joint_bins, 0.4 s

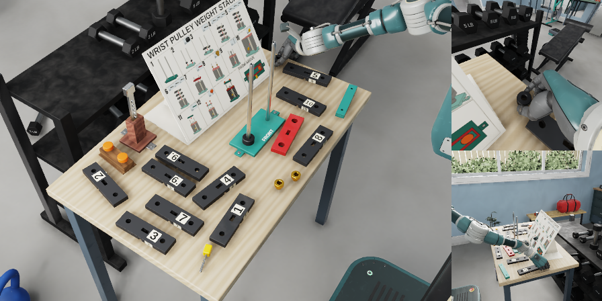R joints 58 42 -91 56 23 -39 133, 696 -376 14, 46 20 -87, 41 -91 0, 19, tips 17 21 124, 16 66 125, 7 44 69, -10 40 61, -21 40 56. Torso joints 729. Base. Camera 54 882 1108, 38 -55 -75, -82 -57 0

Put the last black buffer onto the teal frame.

131 133 129 137 130 123 126 11 128 128 128 128 128 128 128 128 125 128 129 125 127 128 126 128 128 128 128
